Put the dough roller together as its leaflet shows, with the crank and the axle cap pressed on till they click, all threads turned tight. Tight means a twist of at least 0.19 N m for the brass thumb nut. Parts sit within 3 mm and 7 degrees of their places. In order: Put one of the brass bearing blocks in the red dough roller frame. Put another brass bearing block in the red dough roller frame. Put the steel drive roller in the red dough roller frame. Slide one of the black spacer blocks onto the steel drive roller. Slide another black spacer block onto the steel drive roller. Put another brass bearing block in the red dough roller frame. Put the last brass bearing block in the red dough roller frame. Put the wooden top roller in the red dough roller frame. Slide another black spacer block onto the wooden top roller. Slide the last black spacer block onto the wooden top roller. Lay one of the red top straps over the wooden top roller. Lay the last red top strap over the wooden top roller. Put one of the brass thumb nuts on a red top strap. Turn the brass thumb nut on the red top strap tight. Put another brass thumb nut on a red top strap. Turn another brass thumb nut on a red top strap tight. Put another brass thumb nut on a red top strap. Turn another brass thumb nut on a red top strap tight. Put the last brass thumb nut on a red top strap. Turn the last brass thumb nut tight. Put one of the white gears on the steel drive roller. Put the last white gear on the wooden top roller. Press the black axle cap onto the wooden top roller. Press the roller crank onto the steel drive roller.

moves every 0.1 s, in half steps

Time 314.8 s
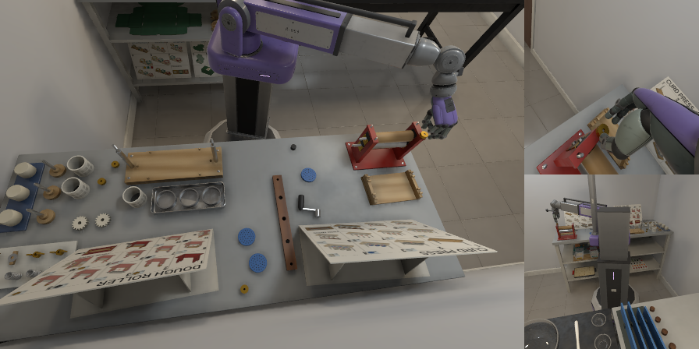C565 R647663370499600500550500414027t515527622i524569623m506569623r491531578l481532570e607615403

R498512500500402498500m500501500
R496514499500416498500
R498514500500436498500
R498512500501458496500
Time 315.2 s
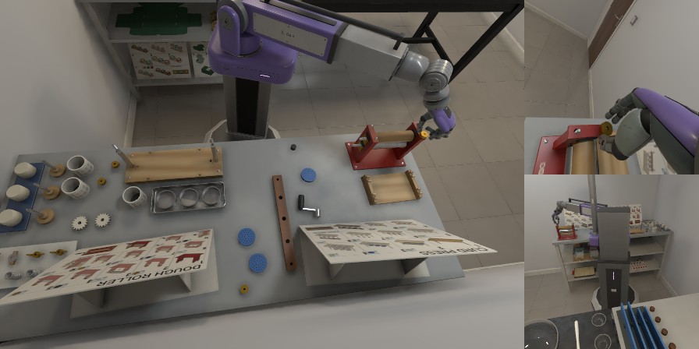C565 R647666370499600499590500457029t515525622i524569623m506570623r491531578l481532571e598618392

R498508500502478498500
R496506499
hold
hold
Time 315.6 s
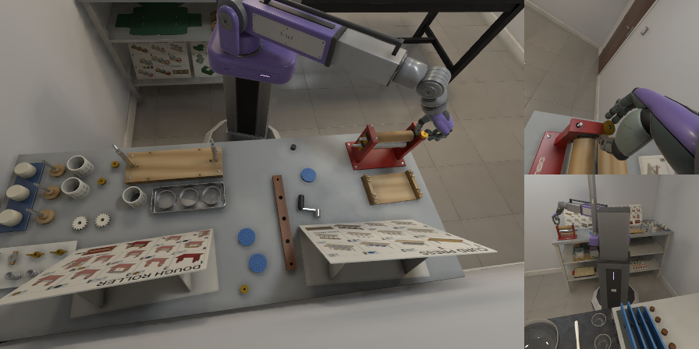C565 R647668370500600500594500466029t515525622i524569623m506570623r491531578l481532571e598619389

hold
Rt500504500i500497500m500497500
Rt500505500i500496500m500495500
Rt500505500i500495500
R500500500t499500500i500495500m500495500
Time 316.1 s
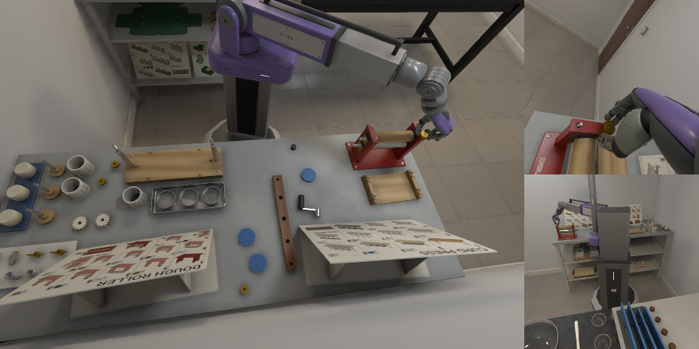C565 R647668370500600500594500466021t515528622i524564623m506565623r491531578l481532571e598619389

Rt500499499i500495499m500495500
Ri500495499m500495500
Rt500501500i500499500m500501500
Rt501513497i499498500m500496498r500500498l501500499
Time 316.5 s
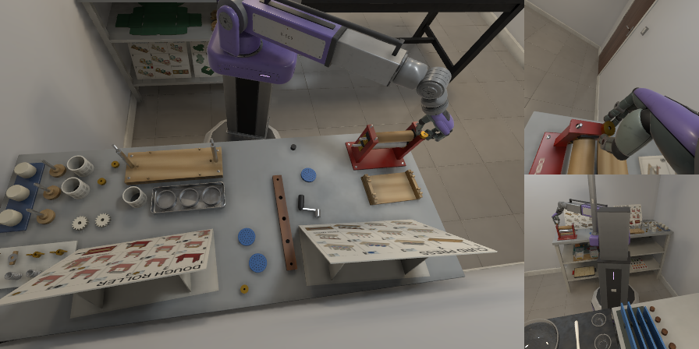C565 R647668370500600500594500466020t515527622i524561623m506563623r491531578l482532571e598619389

Rt502524492i498492498m500490495r500499496l502499496
Rt503526490i498489497m499487495r500499496
Rt501520493i499491498m499489496r500499496l502499496
Rr500499496l502499496
